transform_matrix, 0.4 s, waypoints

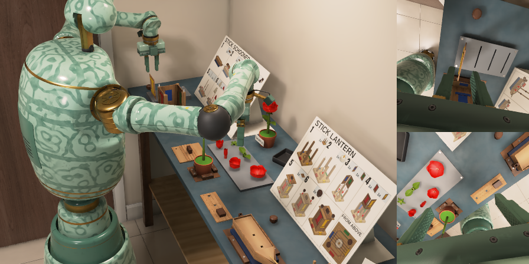R 460 -312 234, 0 0 -100, -58 -82 0, 110. L 487 437 156, 1 0 -100, 99 -14 1, 29. Base. Camera -393 -1575 1143, 41 75 -51, 88 -48 0
right matrix: 0.817 -0.577 0.000 0.460 -0.577 -0.817 -0.002 -0.312 0.001 0.002 -1.000 0.234; gripper: 0.110
left matrix: 0.142 0.990 0.007 0.487 0.990 -0.142 0.005 0.437 0.005 0.006 -1.000 0.156; gripper: 0.029
base: 0.000 0.000 0.000

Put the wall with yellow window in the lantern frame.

right matrix: 0.817 -0.577 -0.001 0.460 -0.577 -0.817 -0.002 -0.312 0.001 0.002 -1.000 0.234
left matrix: 0.141 0.990 0.015 0.487 0.990 -0.141 0.000 0.438 0.002 0.015 -1.000 0.099
base: 0.000 0.000 -0.001
